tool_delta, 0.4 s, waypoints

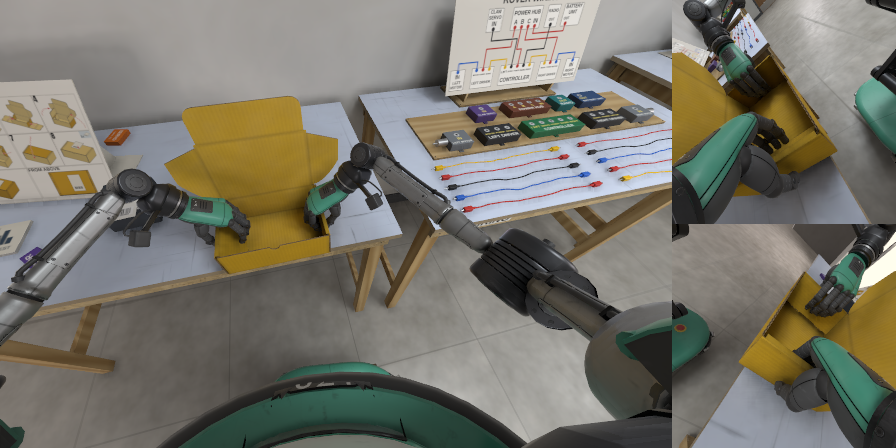R -29 533 380, -1 100 0, -97 -1 -25, 3, tips 16 40 122, 19 58 124, 5 59 124, -12 59 120, -27 59 109. L -257 512 321, -1 100 0, -97 -1 -25, 43, tips 15 -18 124, 21 -77 125, 4 -77 125, -13 -74 122, -28 -76 109. Base. Head -5 50. Camera 1338, 0 81 59, 100 -1 0

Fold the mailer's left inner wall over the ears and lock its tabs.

R500499513501501501498t505534480i501478490m500489495r500497499l501498500 L498507518500500500495t500495500i500501500m500500500r500501499l500508500 B500500500
